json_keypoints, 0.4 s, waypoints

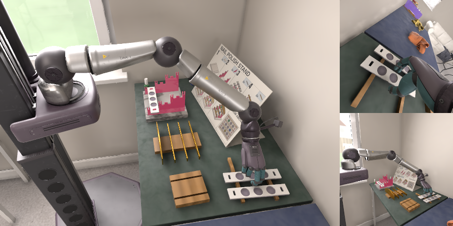R 608 -375 792, 0 0 -100, -31 -95 0, 51, tips 15 14 124, 23 80 125, 6 80 125, -10 40 66, -21 39 60. Base. Camera 156 -725 1544, 27 70 -67, 93 -38 -3
{"arm": {"points": [608.5, -375.0, 912.2, 619.2, -341.1, 792.2, 597.5, -408.3, 792.1], "thumb": [15.2, 14.1, 124.4], "index": [23.4, 79.7, 125.3], "middle": [6.4, 79.5, 125.2], "ring": [-9.7, 39.9, 66.0], "little": [-21.3, 38.6, 59.9]}, "base": [0.0, 0.0, 0.000]}

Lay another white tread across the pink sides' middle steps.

{"arm": {"points": [608.1, -375.1, 904.8, 617.9, -344.6, 784.9, 598.5, -405.1, 784.7], "thumb": [15.2, 19.1, 124.4], "index": [23.4, 74.7, 125.3], "middle": [6.4, 74.3, 125.1], "ring": [-9.8, 39.9, 65.9], "little": [-21.1, 38.6, 60.0]}, "base": [-0.3, -0.1, 0.000]}
